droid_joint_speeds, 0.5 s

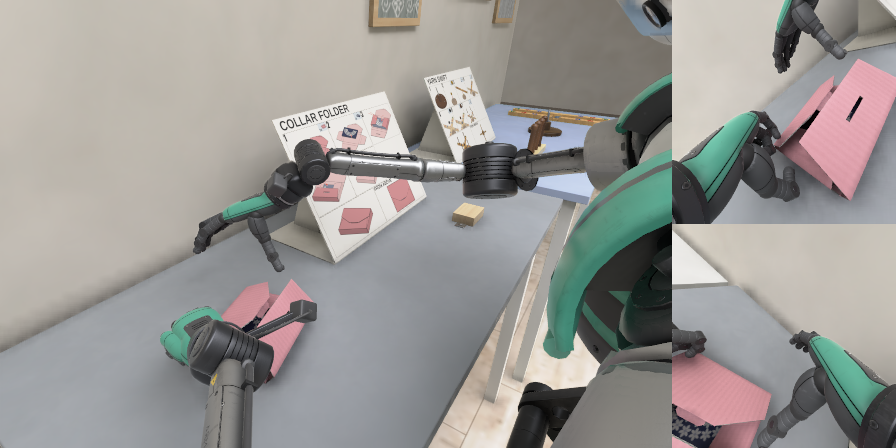R joints 72 17 -65 77 48 -57 37, 627 59 902, 1 23 -97, 93 36 10, 96, tips 15 -29 112, 21 122 113, 4 123 115, -13 123 111, -29 118 91. L joints 41 67 -54 116 27 -35 51, 535 201 841, 29 -16 -95, -91 25 -32, 30, tips 16 -16 107, 16 -78 107, 6 -43 74, -10 -40 66, -21 -39 60. Torso joints 235. Base. Camera 134 457 1289, 51 -73 -46, -81 -58 1

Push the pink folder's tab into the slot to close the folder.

[0.04, -0.22, -0.03, -0.15, -0.10, -0.02, 0.09, 0.00, 0.000, 0.000, 0.000, 0.000, 0.000, 0.000, 0.000, 0.000, 0.000, 0.000, 0.000, 0.000, 0.000, 0.000, 0.000, 0.00, 0.00, 0.00, 0.00, 0.00, -0.01, 0.00, 0.69, 0.000, 0.000, 0.000, 0.000, 0.000, 0.000, 0.000, 0.000, 0.000, 0.000, 0.000, 0.000, 0.000, 0.000, 0.000, 0.000, 0.000, 0.000, 0.000]
